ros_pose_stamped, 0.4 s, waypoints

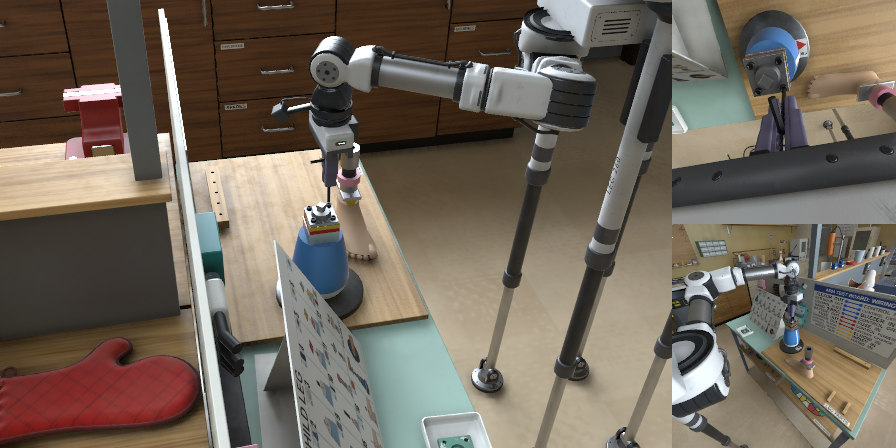R 720 169 1069, 0 -1 -100, 7 -100 1, 4. Base. Camera 988 1281 1865, -19 -76 -62, -97 23 3
pose: {position: {x: 0.7200, y: 0.1686, z: 1.0691}, orientation: {x: 0.999, y: 0.033, z: 0.000, w: 0.006}}
gripper: {position: 0.0044}
base: {forward: 0.0000, left: 0.0000, turn_left: 0.000}

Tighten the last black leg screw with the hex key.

pose: {position: {x: 0.7196, y: 0.1694, z: 1.0696}, orientation: {x: 0.877, y: 0.480, z: -0.002, w: 0.008}}
gripper: {position: 0.0002}
